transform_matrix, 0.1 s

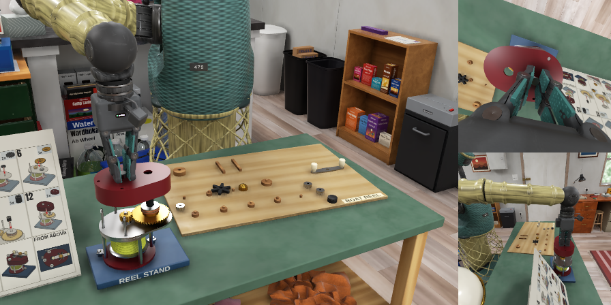R 948 -125 221, 0 0 -100, 41 -91 0, 14. Camera 1755 49 631, -91 3 -42, 3 100 2
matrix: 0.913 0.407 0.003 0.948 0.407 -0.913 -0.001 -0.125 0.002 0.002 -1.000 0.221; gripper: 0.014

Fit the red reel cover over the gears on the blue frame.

matrix: 0.913 0.407 0.003 0.948 0.407 -0.913 -0.001 -0.124 0.003 0.002 -1.000 0.215; gripper: 0.000
